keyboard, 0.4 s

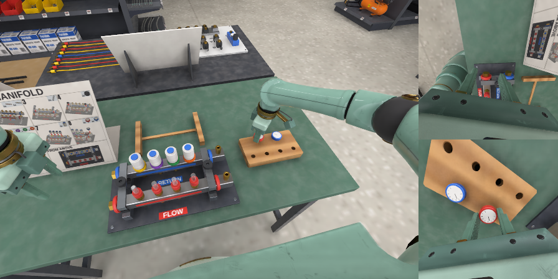R 191 567 456, 0 100 2, -54 2 -84, 38. L -370 408 186, -1 100 0, 5 0 100, 47. Base. Camera 630, 0 79 61, 100 0 0

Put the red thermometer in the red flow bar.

R> a31 r60 s41 x37
